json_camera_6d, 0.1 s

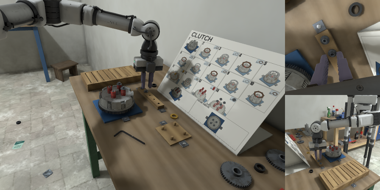R 18 -43 744, -6 86 51, 96 -9 25, 19. Base. Camera 392, 5 -86 -51
{"arm": {"position": [0.018, -0.043, 0.744], "rotation": [-0.261, -0.501, 0.825, 0.964, -0.085, 0.253], "gripper": 0.019}, "base": [0.000, 0.000, 0.000]}

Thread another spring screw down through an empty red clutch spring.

{"arm": {"position": [0.017, -0.041, 0.745], "rotation": [-0.259, -0.501, 0.826, 0.964, -0.085, 0.251], "gripper": 0.019}, "base": [0.000, 0.000, 0.000]}
